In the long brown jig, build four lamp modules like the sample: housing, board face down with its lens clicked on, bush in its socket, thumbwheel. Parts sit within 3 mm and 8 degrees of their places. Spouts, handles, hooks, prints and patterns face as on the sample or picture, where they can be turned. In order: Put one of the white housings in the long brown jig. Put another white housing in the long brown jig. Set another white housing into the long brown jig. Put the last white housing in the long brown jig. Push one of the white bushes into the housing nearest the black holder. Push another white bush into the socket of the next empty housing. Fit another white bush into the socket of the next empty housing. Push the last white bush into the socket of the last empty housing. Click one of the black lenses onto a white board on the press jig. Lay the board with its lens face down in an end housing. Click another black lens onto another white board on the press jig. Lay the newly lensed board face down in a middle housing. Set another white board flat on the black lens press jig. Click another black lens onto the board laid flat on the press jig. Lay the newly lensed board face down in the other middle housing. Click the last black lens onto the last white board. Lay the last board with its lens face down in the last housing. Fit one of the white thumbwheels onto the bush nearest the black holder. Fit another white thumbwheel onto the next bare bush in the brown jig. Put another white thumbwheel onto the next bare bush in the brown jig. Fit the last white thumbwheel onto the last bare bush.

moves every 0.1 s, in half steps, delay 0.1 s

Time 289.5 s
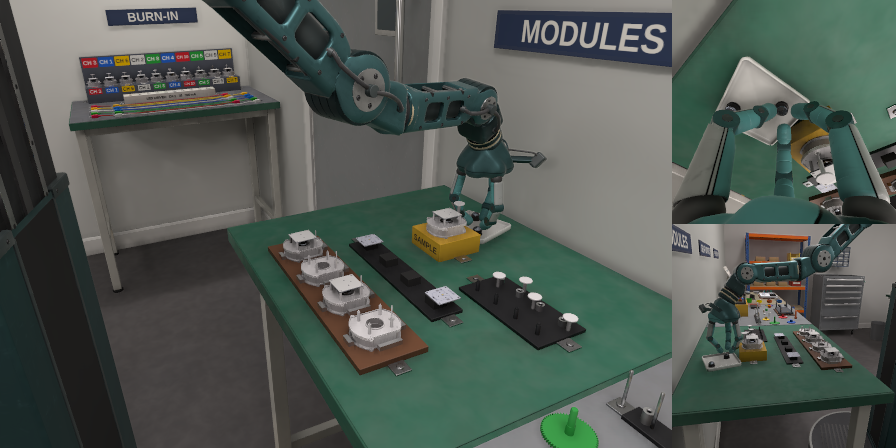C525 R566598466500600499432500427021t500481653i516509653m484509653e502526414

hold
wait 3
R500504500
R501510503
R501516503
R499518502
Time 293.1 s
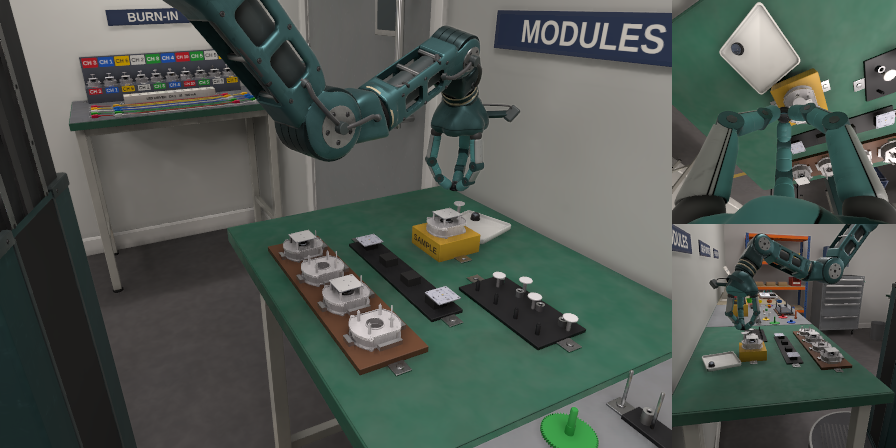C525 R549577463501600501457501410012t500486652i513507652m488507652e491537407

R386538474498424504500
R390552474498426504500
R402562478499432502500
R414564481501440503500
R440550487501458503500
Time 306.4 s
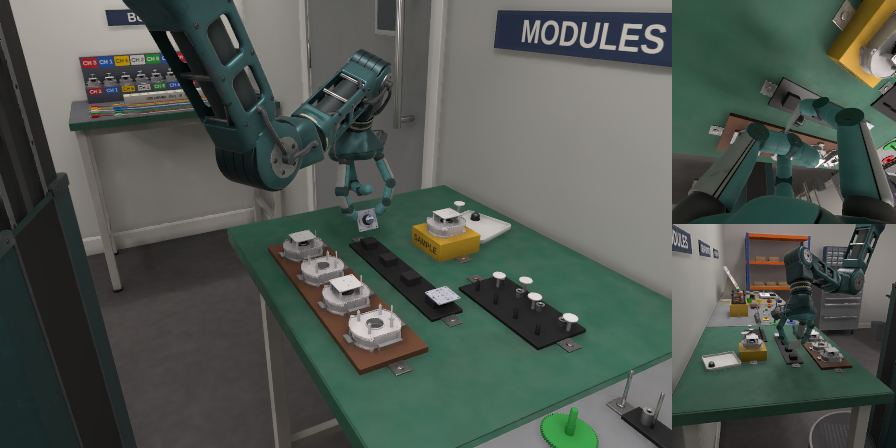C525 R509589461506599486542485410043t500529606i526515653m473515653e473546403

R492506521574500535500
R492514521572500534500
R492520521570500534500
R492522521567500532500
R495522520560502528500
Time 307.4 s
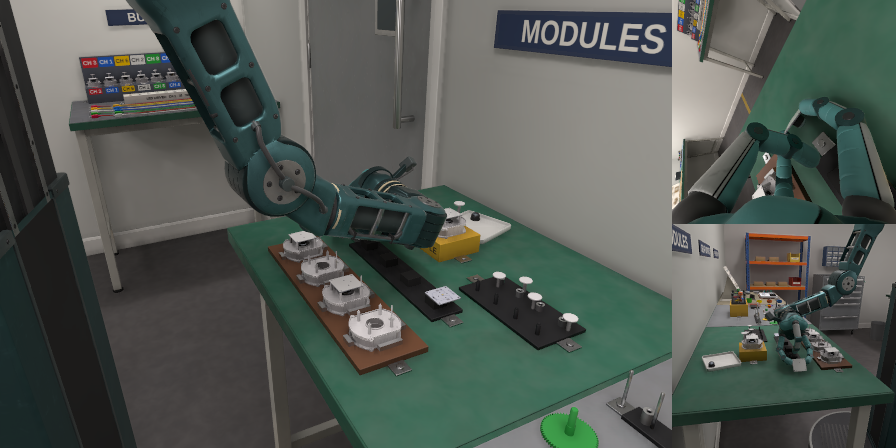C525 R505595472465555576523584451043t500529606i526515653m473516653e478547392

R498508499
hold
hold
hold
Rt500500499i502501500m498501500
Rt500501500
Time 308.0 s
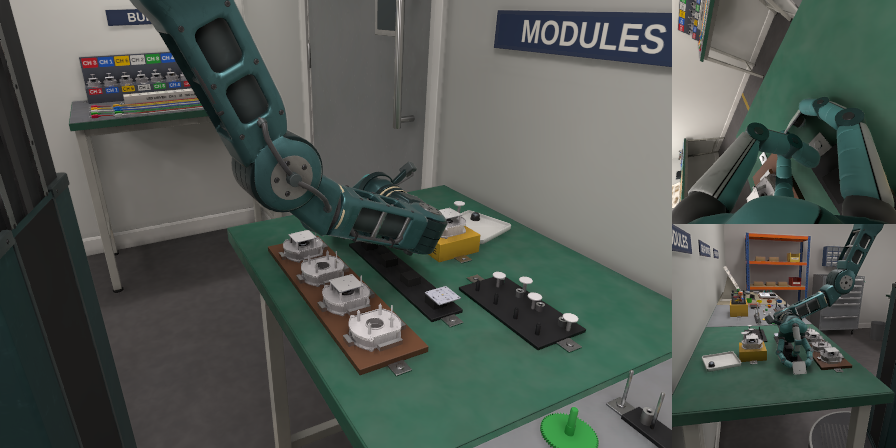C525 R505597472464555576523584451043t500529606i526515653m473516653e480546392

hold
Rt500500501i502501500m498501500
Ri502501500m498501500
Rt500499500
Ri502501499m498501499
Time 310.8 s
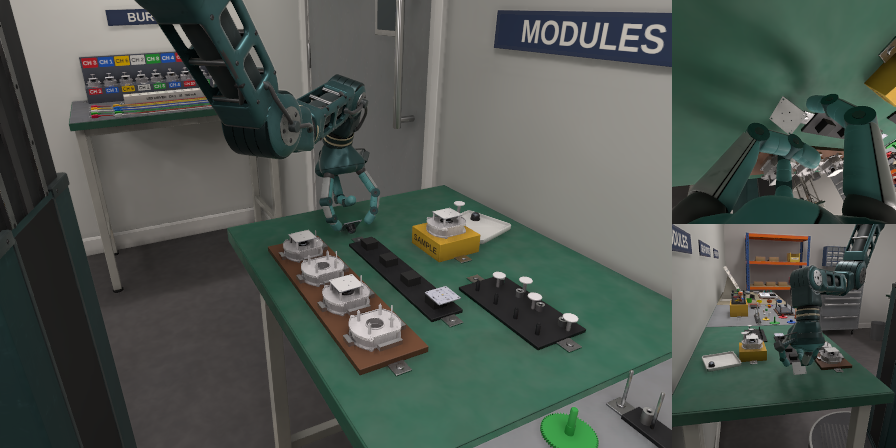C525 R503601475514594469539466415055t500530606i534519653m467519653e473539419

hold
hold
hold
Rt500500499
hold
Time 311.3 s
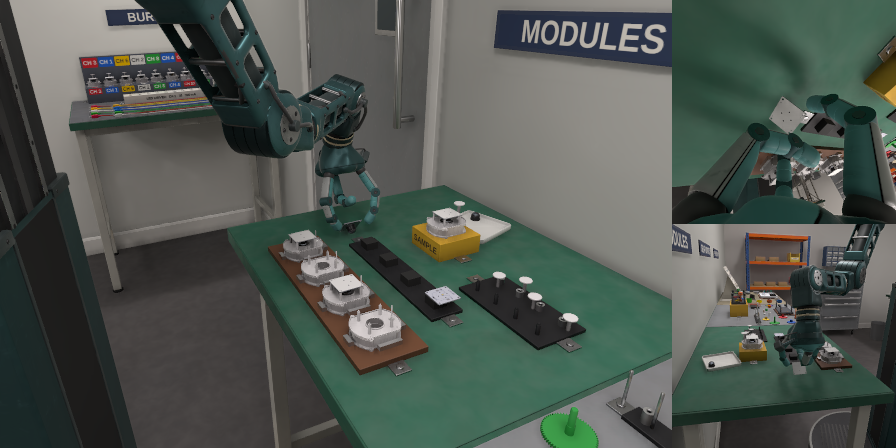C525 R503601475514594469539466415055t500530606i534519653m467519653e473539419

hold
Ri498499500m502499500
Rt500500501i498499501m502499501
hold
Ri498499501m502499501
Rt500500499i497498500m503498500
Rt500499500
Rt500500499i497498500m503498500
Rt500500501i497498500m503498500
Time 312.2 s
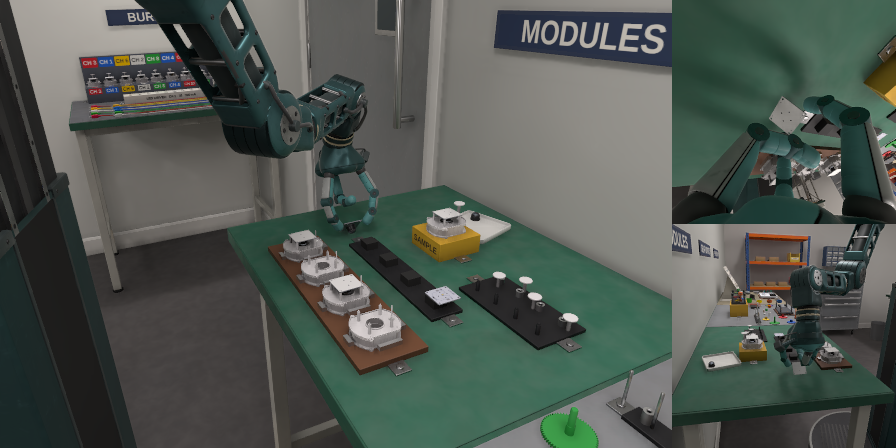C525 R503601475514594469539466415048t500529606i530517653m471517653e473539419

Ri497498500m503498500
Ri497498499m503498499
Ri497498499m504498499
Rt500500499i496498499m504498499
hold
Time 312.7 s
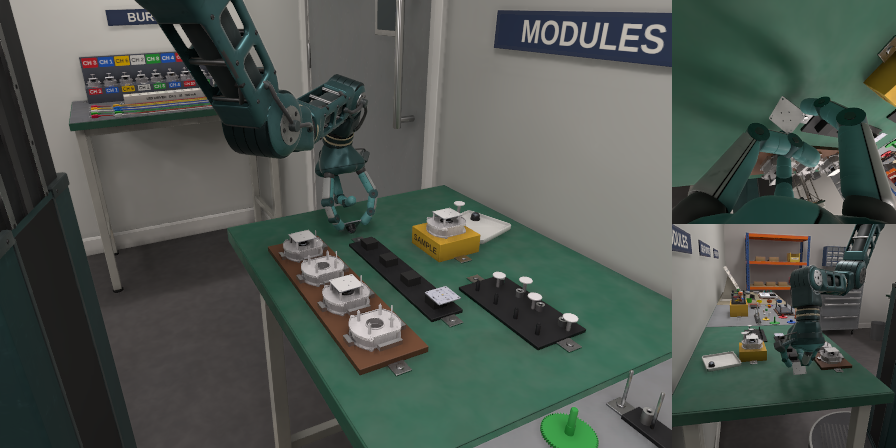C525 R503601475514594469539466415044t500530607i527515653m474515653e473539419

R500496500
R499492497i496498499
R498480490504500502500
R496468480509500504500
R492460461520498509500
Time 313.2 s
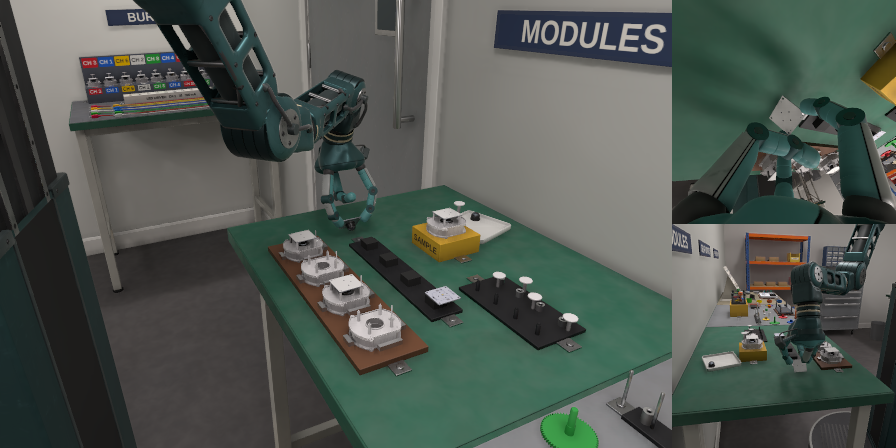C525 R503598474514595471539468414044t500530606i526515653m474515653e473539418

R488458437529498514500
R482458412538498518500
R479458395544498523500
R477462385548500525500
R475470384551500527500
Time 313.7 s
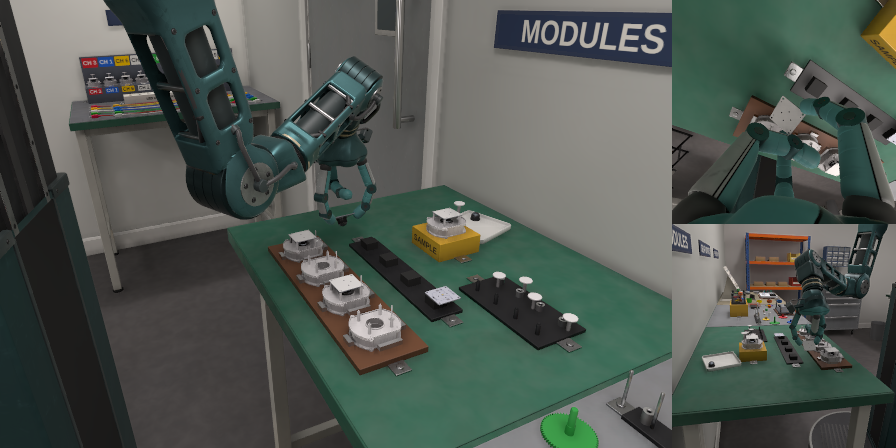C525 R498587455499600503543503410044t500530606i526515653m474515653e466549394

R475484386551502527500
R476500393548504525500
R481518415539504521500
R486532440528504516500
R493534468514502509500
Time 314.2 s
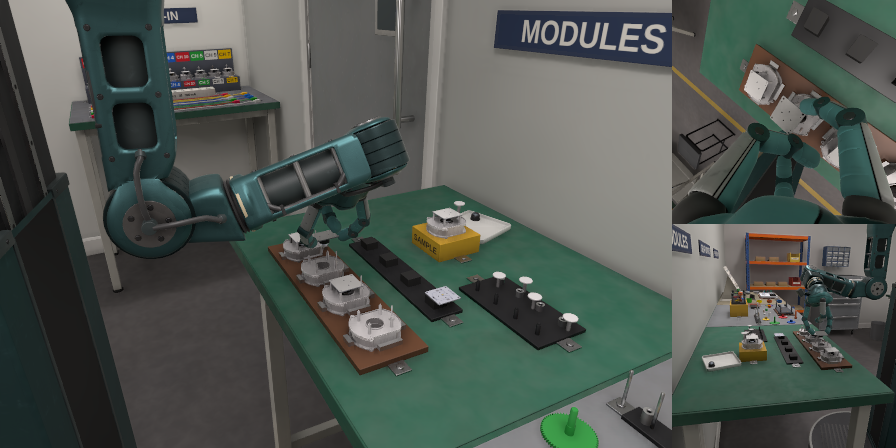C525 R492586429480588543536548420044t500530606i526515653m474515653e447552376

R497528488505500504500
R499516497
hold
hold
hold
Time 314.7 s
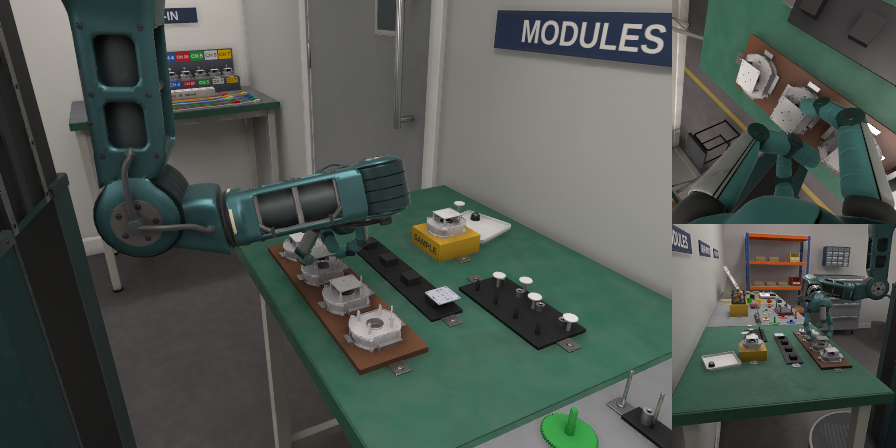C525 R491590427477585547534552422044t500529606i526515653m474515653e445552376

hold
hold
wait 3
R503504499504500502500
R504506497508500502500
R504510497
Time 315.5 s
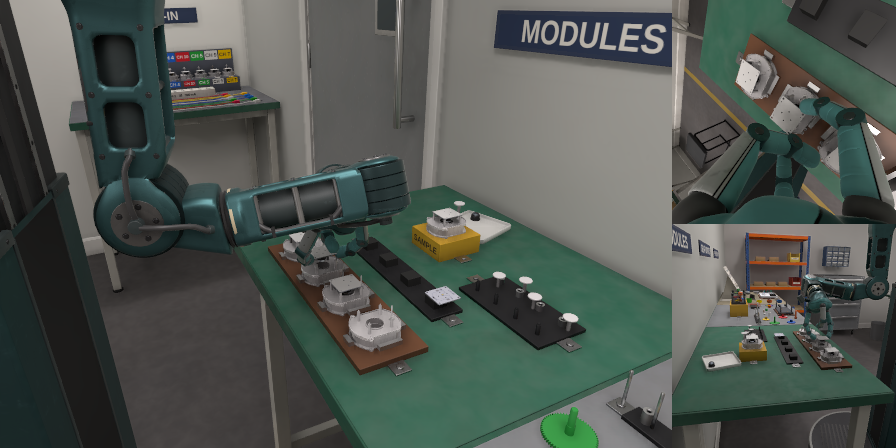C525 R491591427477585548534553422044t500529606i526515653m474515653e445552376

R503510499504500502500
R500510500
R500506500
hold
hold
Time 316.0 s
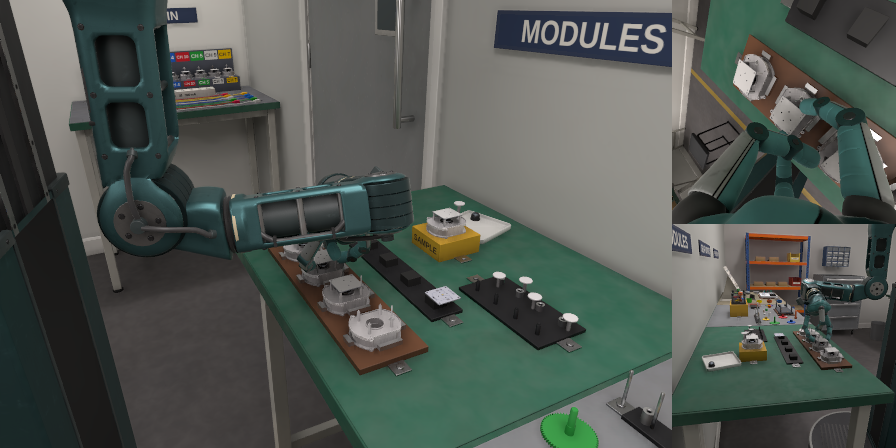C525 R492593427476583551533556424044t500530606i526515653m474515653e446552377

hold
Ri502501500m498501500
hold
hold
Ri502501500m498501500
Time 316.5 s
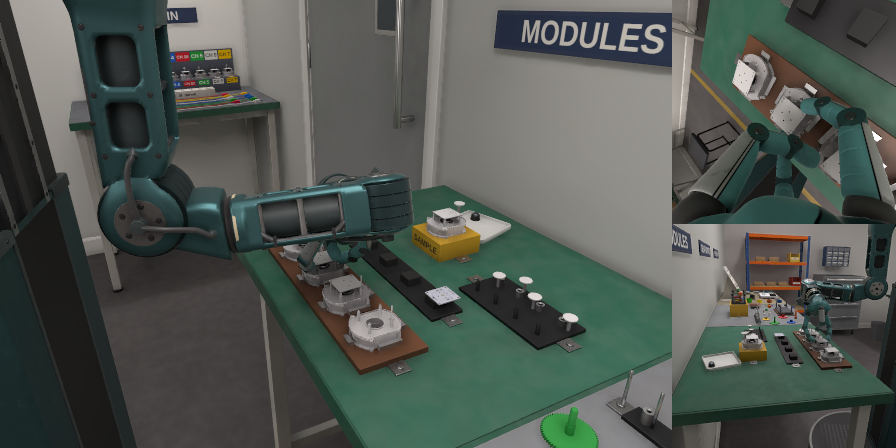C525 R492593427476583551533556424046t500530606i528516653m472516653e446552377

hold
Ri502501499m498501499
Rt500500499
Ri502501499m498501499
Ri502501500m498501500
Rt500500501
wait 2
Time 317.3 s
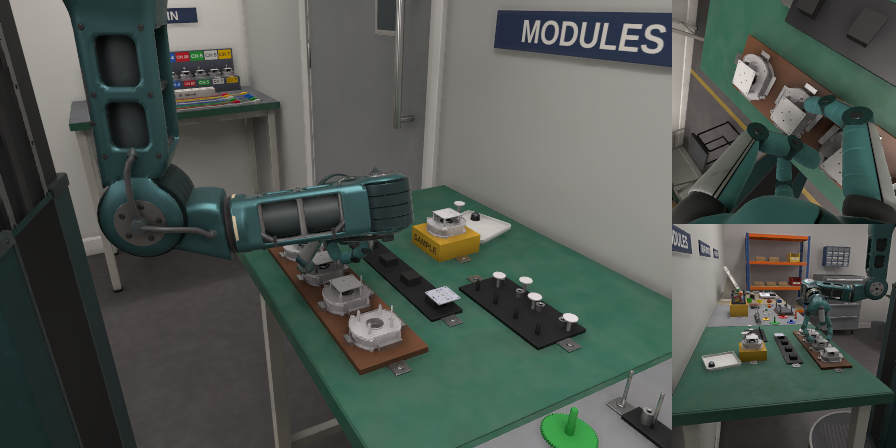C525 R492593427476583551533556424051t500530605i531518652m469518653e446552377

R500490500
R500478500
R498472499
R498472499
R500482500
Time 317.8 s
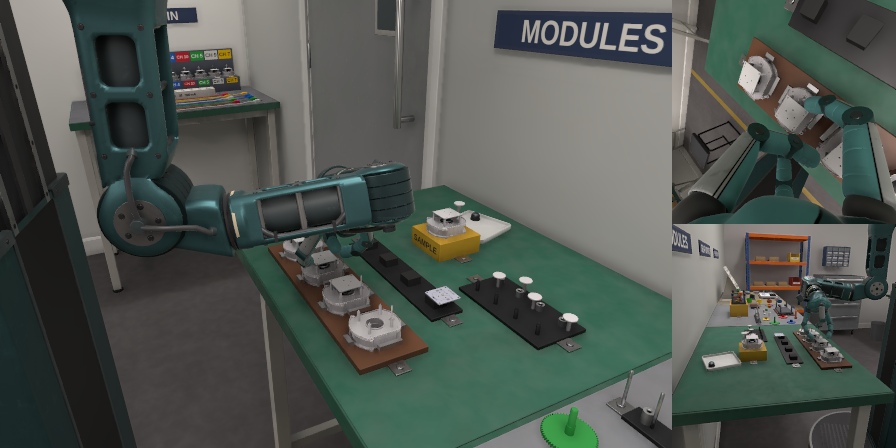C525 R492590427476583551533556424051t500530606i531518652m469518653e446552377

hold
hold
hold
R500492500t500488521i498499500m503498500
R500486500t500452546i493496500m508496500
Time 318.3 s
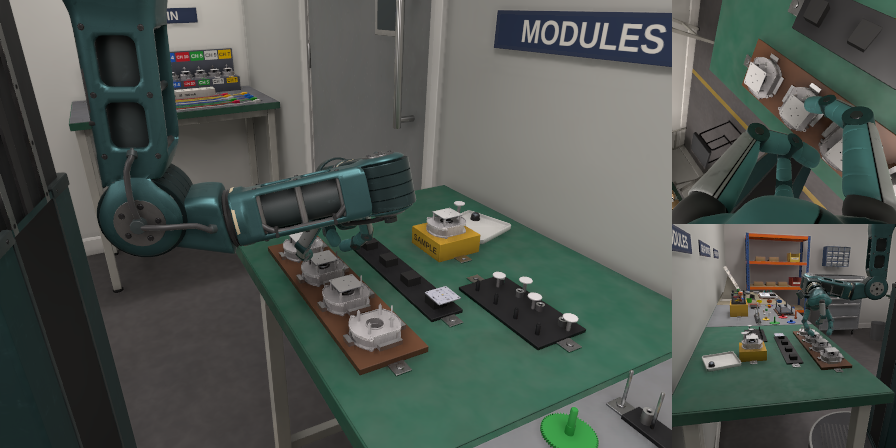C525 R492587426476583551533556424051t500530606i531518652m469518653e446552377

R500490500i490494500m511494500
R500496500t500466522i490494500m511494500
Rt500489505i495497500m504498500
Rt500497501i494496500m505497500
B501500500
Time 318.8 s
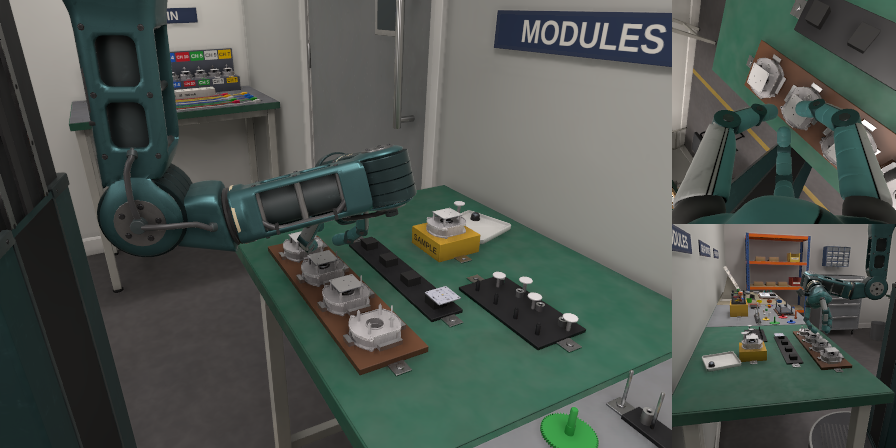C525 R492585426476583551533556424027t500482652i521512653m480512653e446552377

B509500500
B523500500
B539500500
B550500500
B555500500
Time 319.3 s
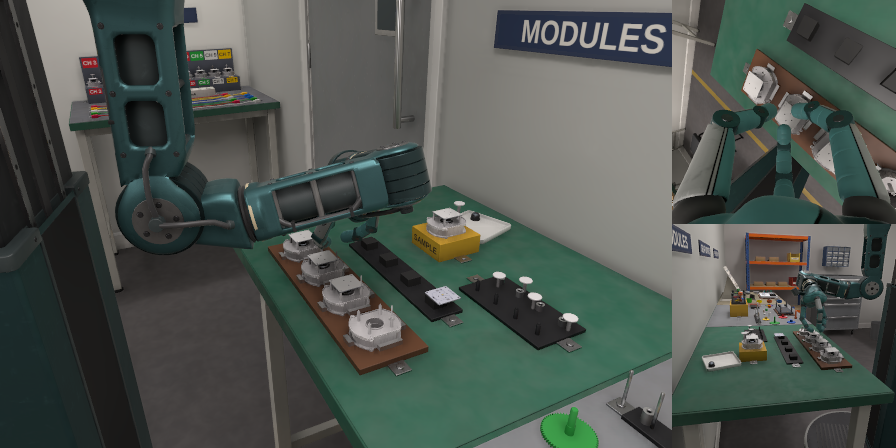C525 R496585427477583551534556424022t500481652i517510653m483510653e454552378

B554500500
B547500500
B533500500
B516500500
hold
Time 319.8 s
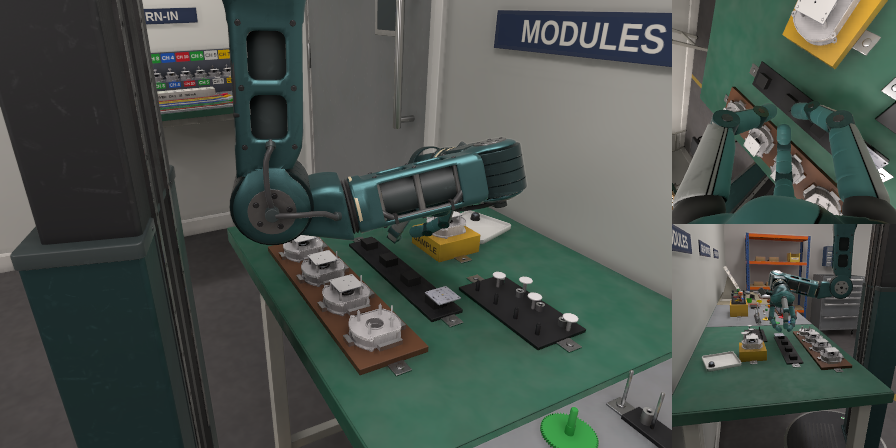C525 R526585432476583551533556424021t500481652i517510653m483510653e480552383

hold
hold
hold
hold
hold
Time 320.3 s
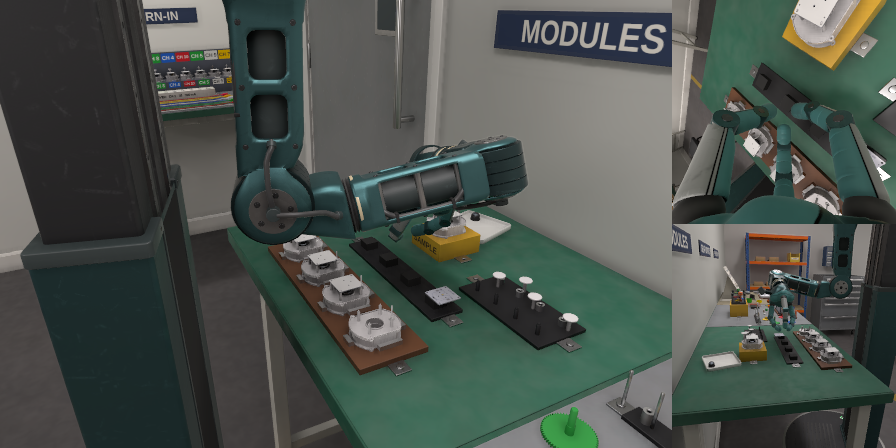C525 R526585432476583551533556424021t500481652i517510653m483510653e480552383

hold
hold
R502496505502492492500
R508494511502482481500
R516488521502470463500
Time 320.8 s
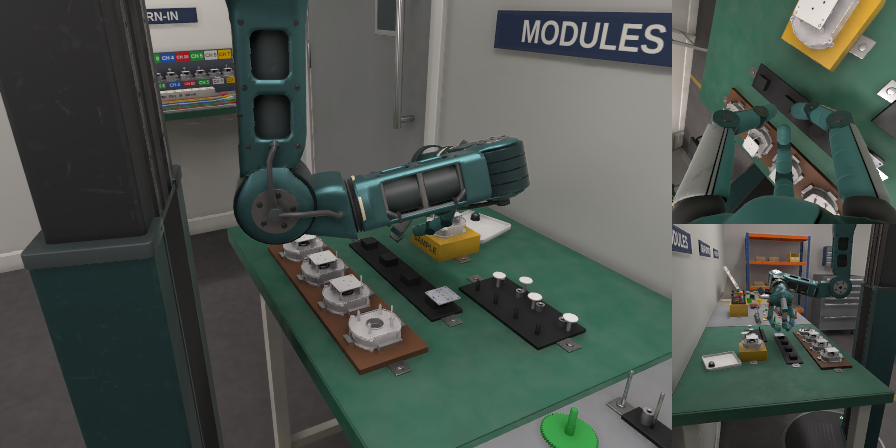C525 R526585432476583551534556424021t500481652i517510653m483510653e481552383

R522484528502462445500
R522480533503458433500
R520480532504458427500
R520482532504456427500
R521484530503454428500
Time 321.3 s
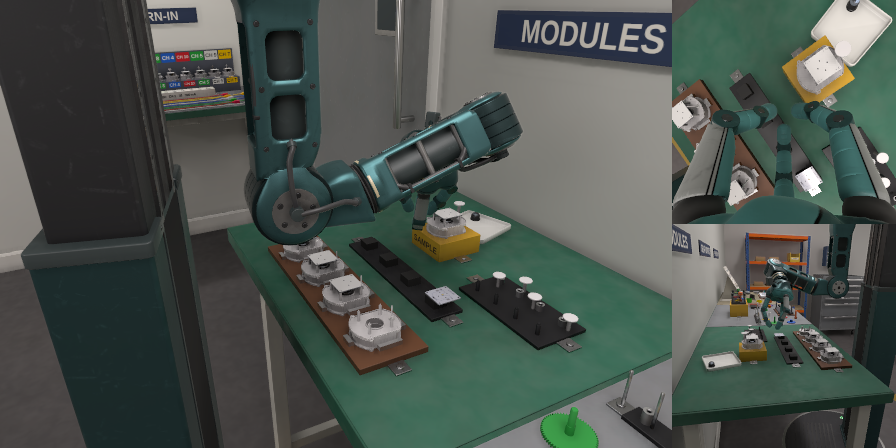C525 R532581440504587549580527445021t500481652i517510653m483510653e483552382

R520486527500450429500
R519488525500448431500
R519488525497446432500
R519488525494444433500
R519488525491440436500
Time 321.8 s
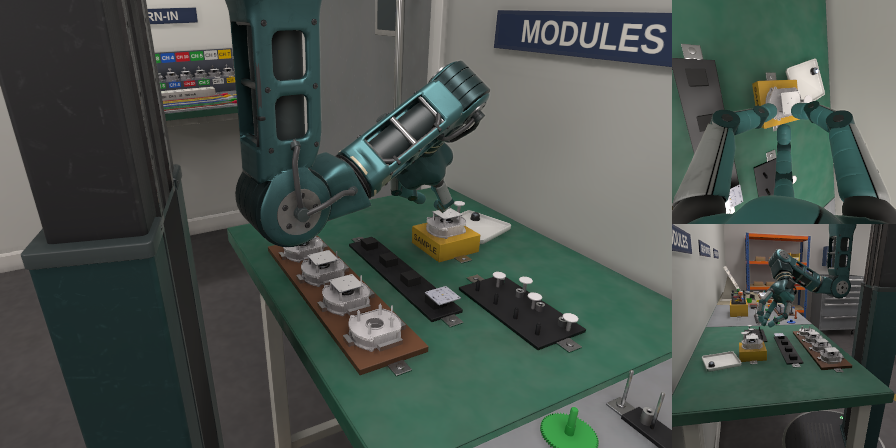C525 R538577447533574558594468488021t500481652i517510653m483510653e483552381

R520490523489440439500
R521490521486438442500
R520490523481436442500
R520490523478436445500
R518490522474436448500
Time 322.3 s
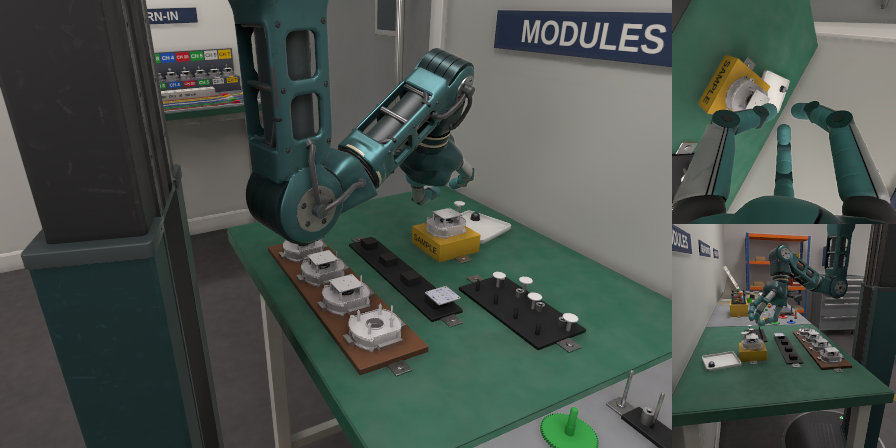C525 R544574454534562570555426538021t500481652i517510653m483510653e486552383

R520492523470436450500
R520494523466436455500
R521496526460436459500
R521498526455436463500
R520504527448436469500
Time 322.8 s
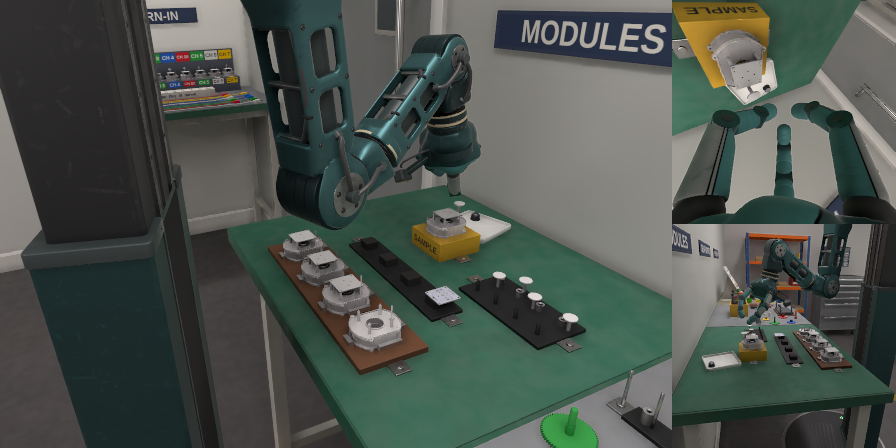C525 R549572460520570568488433573021t500481652i517510653m483510653e495551391

R520508527445438476500
R521510530441442485500
R523516531438446495500
R526522534439448502500
R528530538445450505500
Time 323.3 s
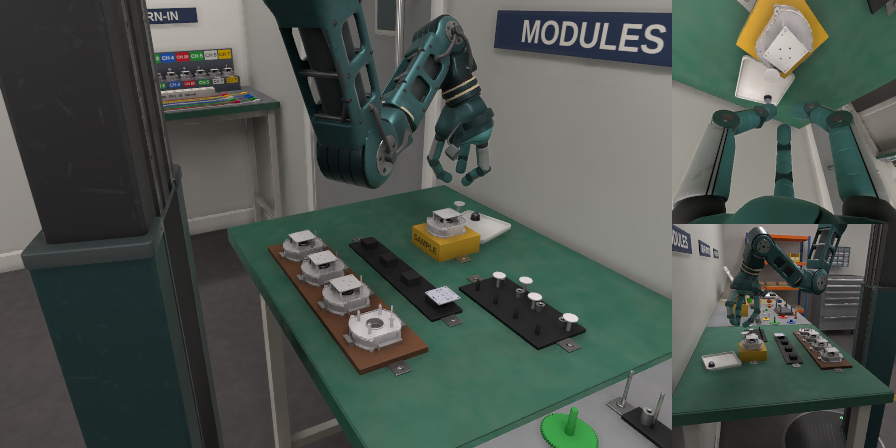C525 R554575466505594533436478574021t500481652i517510653m483510653e506545411

R534542545457448502500
R540554550472448498500
R543562554487458496500
R544562552498470495500
R532550540504484497500
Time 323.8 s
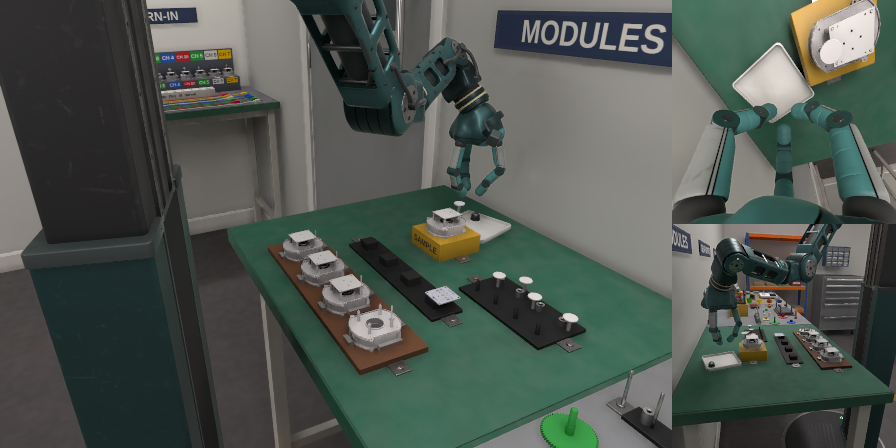C525 R564587478498600498409499542021t500481652i517510653m483510653e515533430

R520534523505494498500
R508518511
hold
hold
hold
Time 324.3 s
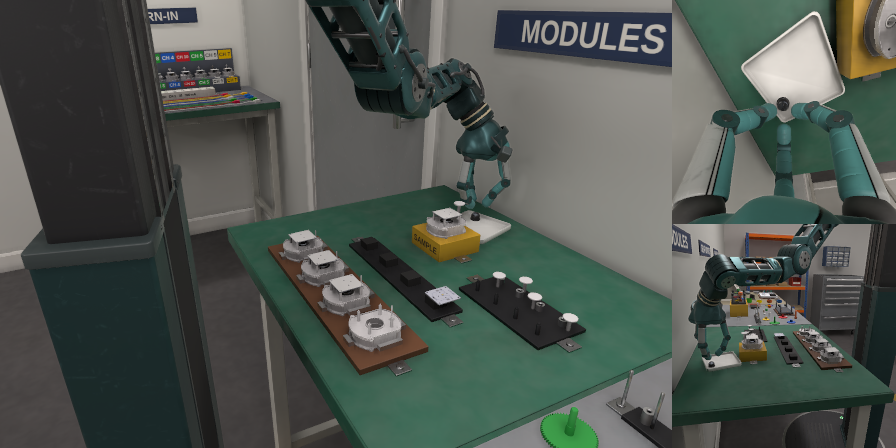C525 R569595484500600500406500535021t500481652i516510653m483510653e518528434

hold
hold
hold
R501506498
R501512498
R501520498500498500500
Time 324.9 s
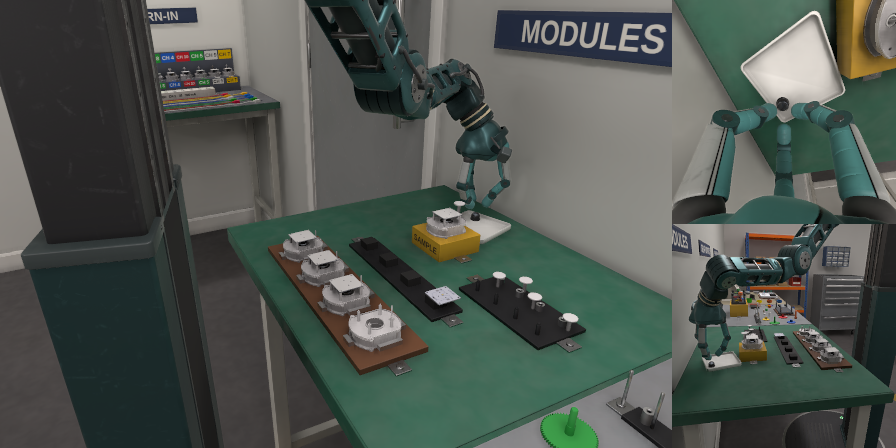C525 R569595484500600500406500535021t500481652i516510653m483510653e518528434

R501524498
R499524497
R498520499
R498514499
R500508500
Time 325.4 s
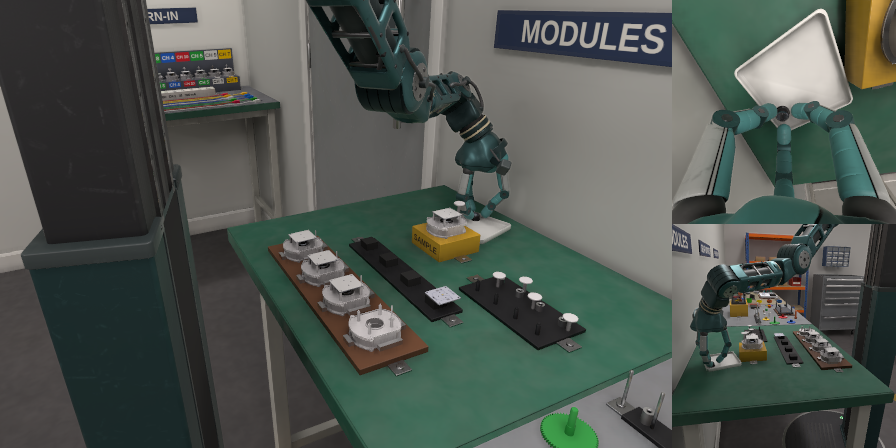C525 R569601483500600500406500534021t500481652i516510653m483510653e519528435

R500504500
hold
R500500500
hold
Rt500503500i497498500m503498500
R502500501t500505500i495497500m505497500
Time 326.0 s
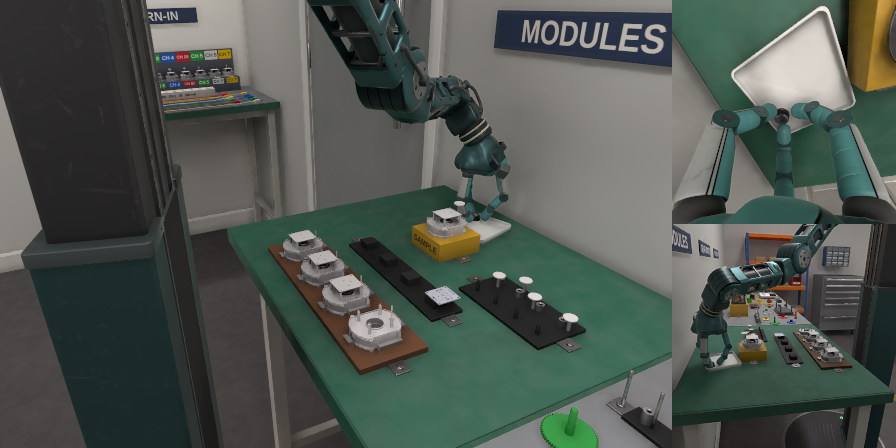C525 R569602483500600500406500534021t500481652i516510653m483510653e519527435

R504500502t500505500m505497500
Rt500505500i495497500m505497500
Rt500502499i496498498m504498498
Rt500505497i492495495m508495495
Rt500508495i488493492m512493492
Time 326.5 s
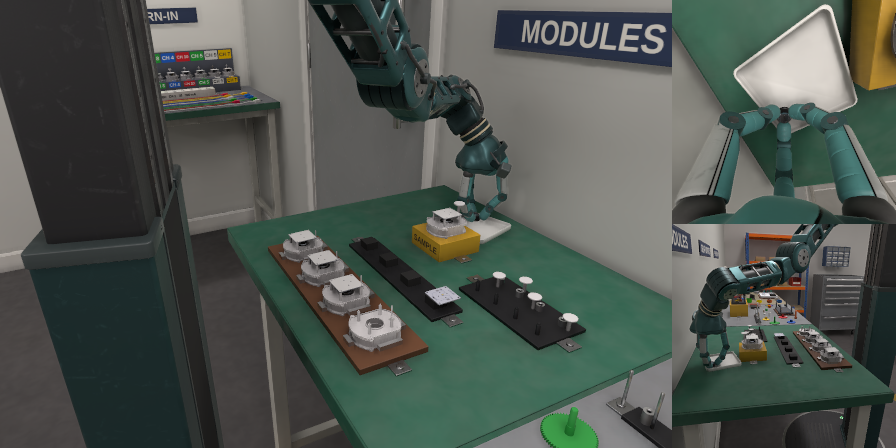C525 R569602484500600500406500534014t500485653i513508654m486508654e519527435

hold
Ri489494494
R500498500m511494494
R500490500
R500480500
R500464500
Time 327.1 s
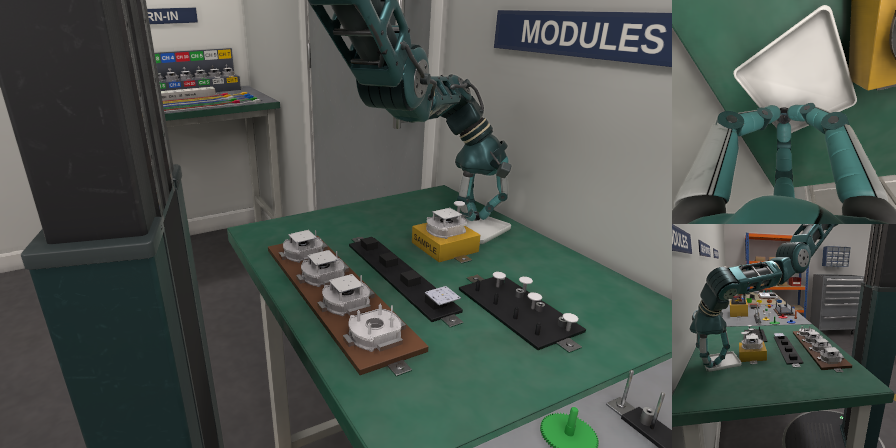C525 R569602484500600500406500534012t500486652i512507652m487507652e519527435

R500454500
R500458500
R498472499
hold
R500496500
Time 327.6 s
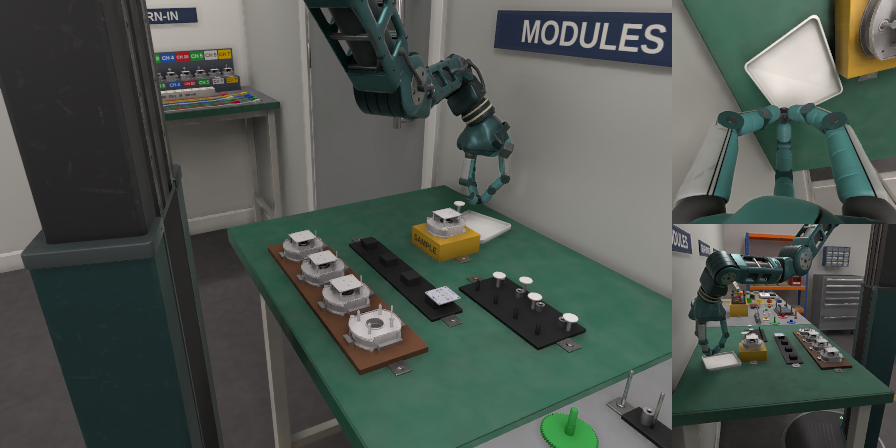C525 R569592483500600500406500534012t500486652i512507652m487507652e518529433

hold
hold
B500500499
B496500493
B490500481
B483501467
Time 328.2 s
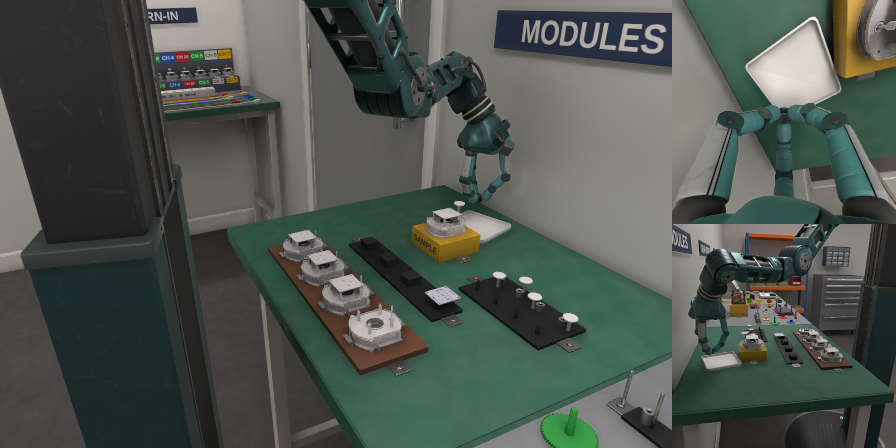C525 R569592483500600500406500535012t500486652i512507652m487507652e518529433

R497498497 B476501454
B470501444
R499498497 B466502435
B463503427
R500500500500502500500 B461503424
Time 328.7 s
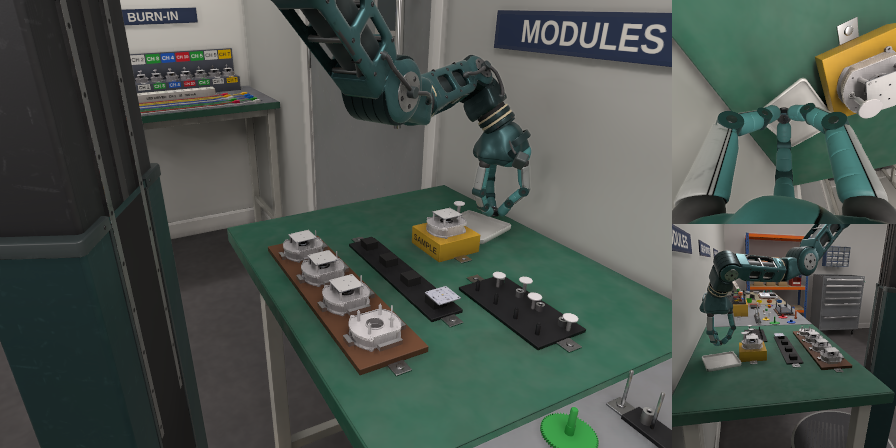C525 R573592462500600500414500550012t500486652i512507652m487507652e513529422

R500500500 B460503425
B461503426
B463503429
B467502436
B471502446
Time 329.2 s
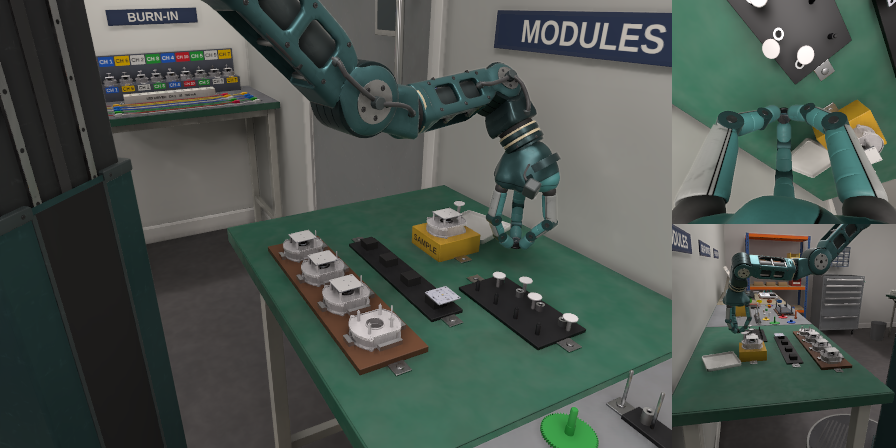C525 R571592429500600500432500573012t500486652i512507652m487507652e503529407

R502502502 B477501456
B483501468
B490501481
R502502502
R503502504500498500500
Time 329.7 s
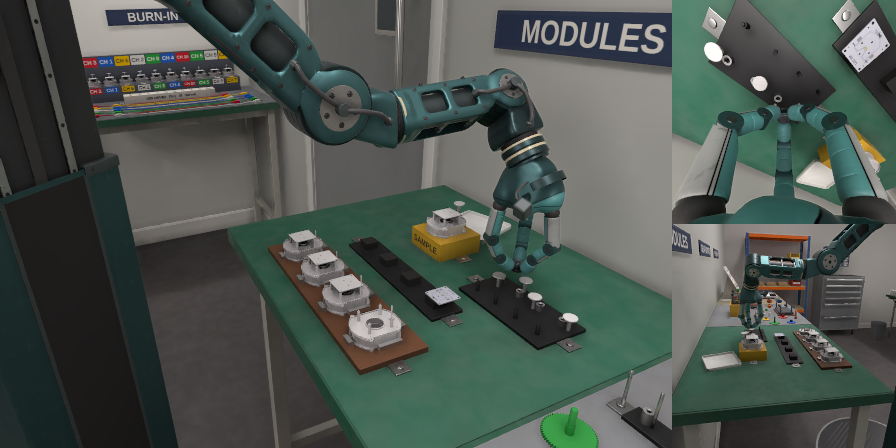C525 R565592413500600500443500582012t500486652i512507652m487507652e495529401

R502502502
hold
hold
hold
R485496496500502500500
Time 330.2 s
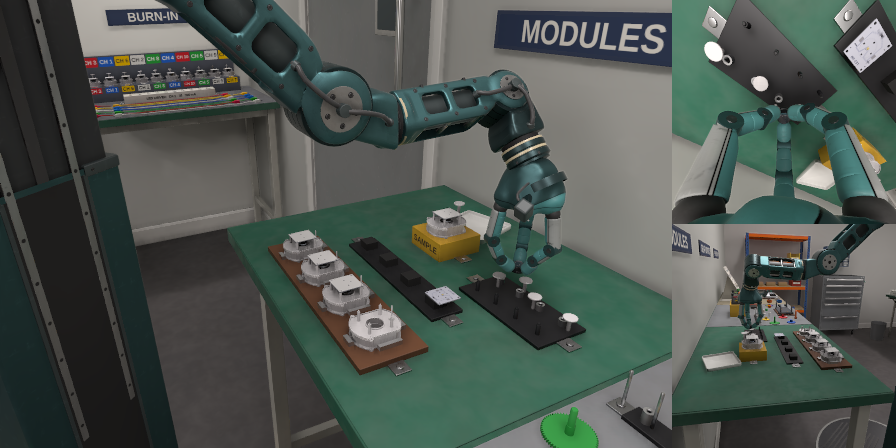C525 R566592413500600500442500582012t500486652i512507652m487507652e495529401

R468492493500506500500
R437492486500512500500
R407494479500516500500
R391504475500518500500
R395514477500518502500
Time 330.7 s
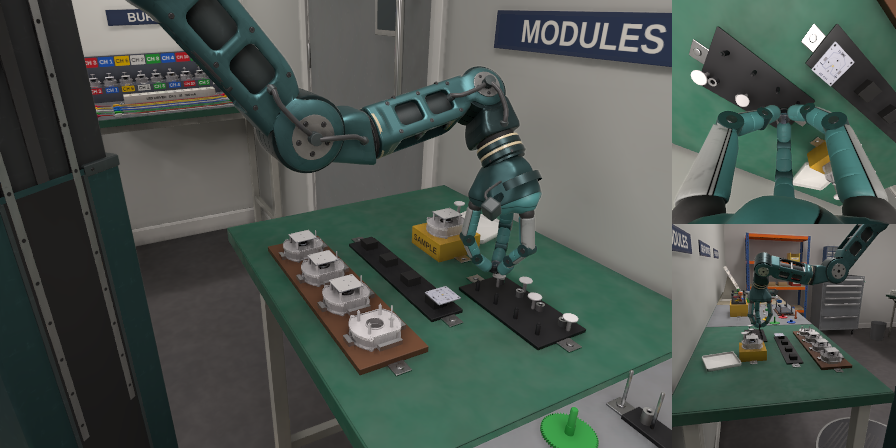C525 R556590411501600500448500585012t500486652i512507652m487507652e484538397

R422518482498514502500
R454516489498508502500
R481510497t500508496i490493494m510493494
R496504499500502502500i490493494m510493494
Ri490493494m510493494
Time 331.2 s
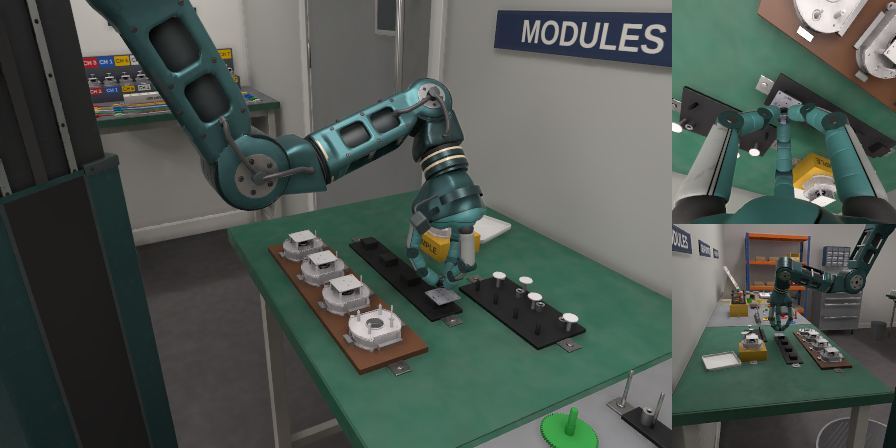C525 R536594406500600500458500591012t500486652i512507652m487507652e470546392

R500500500i490493494m510493494
Ri490493494m510493494
Ri490493494m510493494
Ri490493494m510493494
R500500500i490493494m510493494
Ri490493494m510493494
Ri490493494m510493494
Rt500510495i487491492m513491492
R500504500t500517490i479486485m522486485
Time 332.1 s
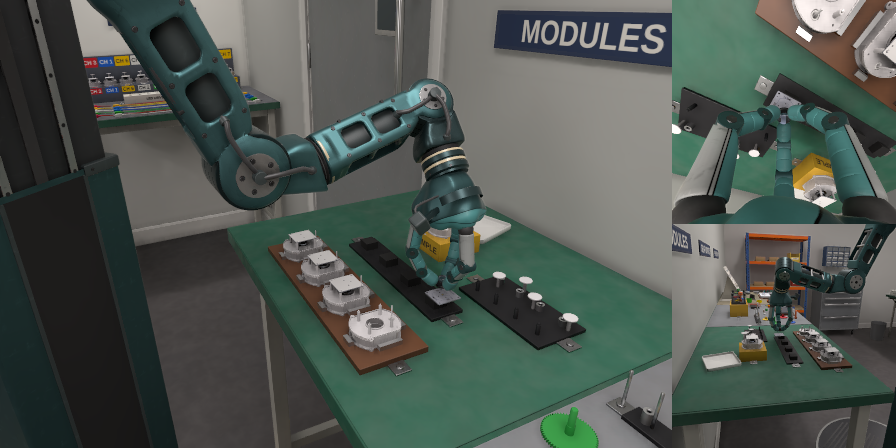C525 R536594406500600500458500591012t500486652i512507652m487507652e471545392

R502510500t500522487i473483480m527483480
R502516500i473483479m527483479
R502518500i474483480m527483480
R500518500i474483480m527483480
R500516500i474483480m527483480
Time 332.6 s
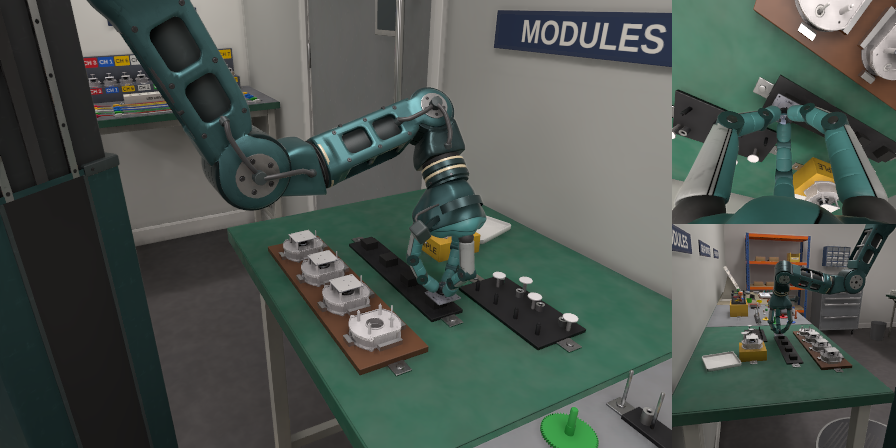C525 R536597406500600500458500591010t500487651i512507652m488507652e471545392

R500516500i474483480m527483480
R500518500i474483480m526484480
R500520500500500500500i474483480m526484480
R500520500i474483480m526484480
R502520500
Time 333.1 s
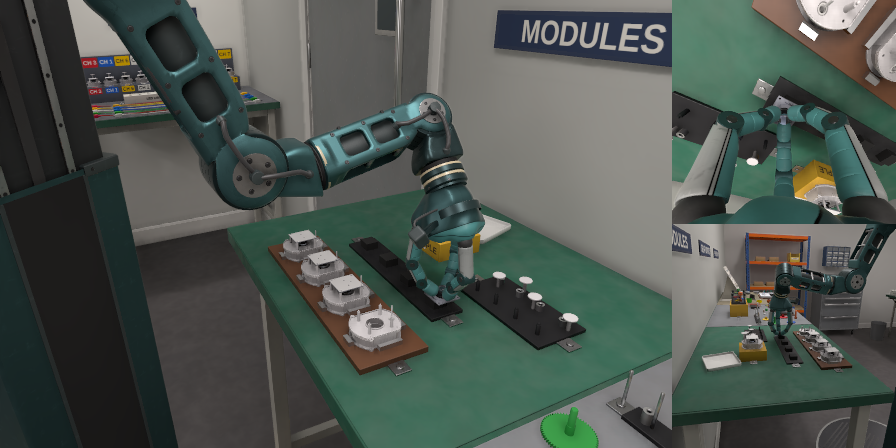C525 R536598406501600500458500591010t500487651i512507651m488507652e471545392

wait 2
R500516500
R500510500
R500502500
R500494500
R500490500
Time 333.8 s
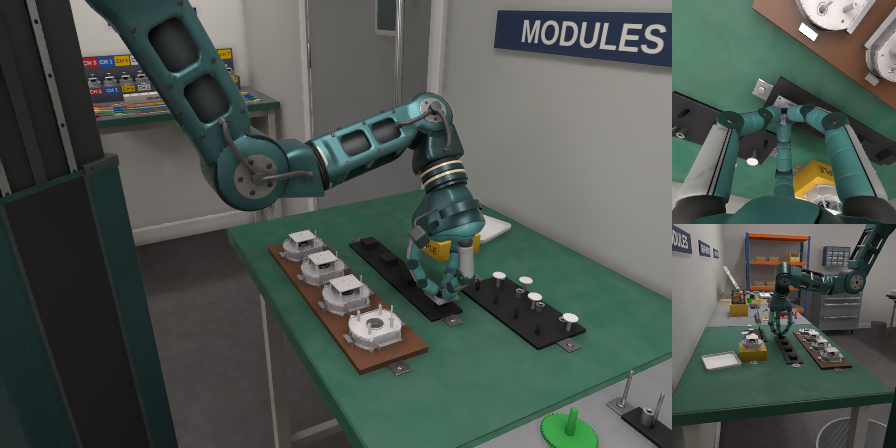C525 R536598406500600500458500591010t500487651i512507651m488507652e470546392

R500488500
hold
hold
hold
hold
